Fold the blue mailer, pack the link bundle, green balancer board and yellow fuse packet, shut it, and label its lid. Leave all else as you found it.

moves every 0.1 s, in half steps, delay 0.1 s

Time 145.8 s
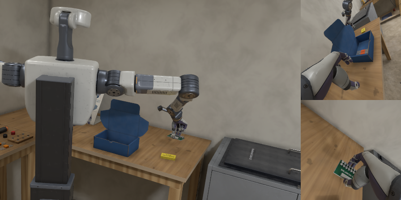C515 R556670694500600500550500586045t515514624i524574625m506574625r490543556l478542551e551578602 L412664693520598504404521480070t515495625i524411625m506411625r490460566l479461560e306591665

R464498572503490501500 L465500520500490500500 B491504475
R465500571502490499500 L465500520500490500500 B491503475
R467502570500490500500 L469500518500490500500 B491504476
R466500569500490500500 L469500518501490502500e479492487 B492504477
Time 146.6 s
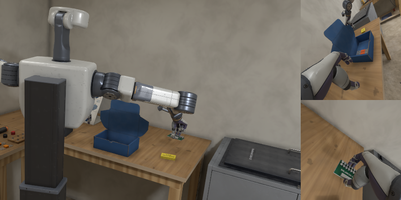C515 R556670693500600500550500587045t515514624i524574625m506574625r490543556l478542551e548594594 L412664693520598504404521480070t515495625i524411625m506411625r490460566l479461560e307589666

R472500551502494499500 L473500513500494500500 B493503482
R473498548500494500500 L471502514500494500500 B494501484
R475498545500494500500e490512538 L477500511500494500500 B494501486
R483500538500494500500 L483500510500494500500 B495502487
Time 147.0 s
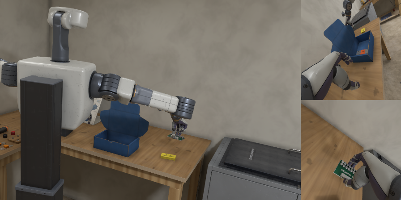C515 R556670693500600500550500586045t515514624i524574625m506574625r490543556l478542551e546599592 L412664693520598504404521480070t515495625i524411625m506411625r490460566l479461560e308588666

R485500530 L484500509500494500500 B496501489
R486500524500496500500 L486500508 B497500491
R491500519 L491500505 B498501494
R494500513500498500500 L494500506 B499501496
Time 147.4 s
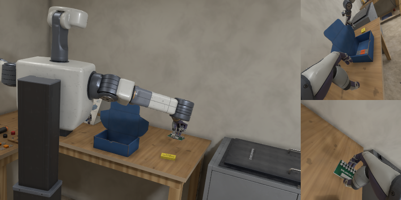C515 R556670693500600500550500586045t515514624i524574625m506574625r490543556l478542551e545600592 L412664693520598504404521480070t515495625i524411625m506411625r490460566l479461560e308588667

L495502503500498500500
L498500501
hold
hold
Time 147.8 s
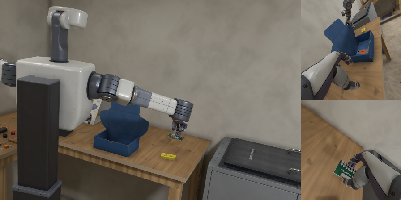C515 R556670694500600500550500586045t515514624i524574625m506574625r490543556l478542551e545600592 L412664693520598504404521480070t515495625i524411625m506411625r490460566l479461560e308588667

hold
R476494463500476500500
R451490424500452500500
R437486400500438500500
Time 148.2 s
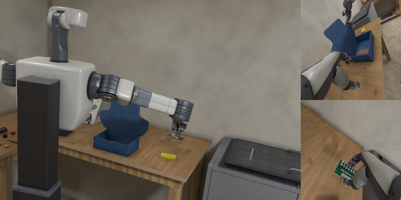C515 R553669690500600500542500591045t515514624i524574625m506574625r490543556l478542551e547597585 L412665693520598504404521480070t515495625i524411625m506411625r490460566l479461560e308588667

R436484398500436500500
R435484401500434500500
R432488408499434503500
R428490424499438503500
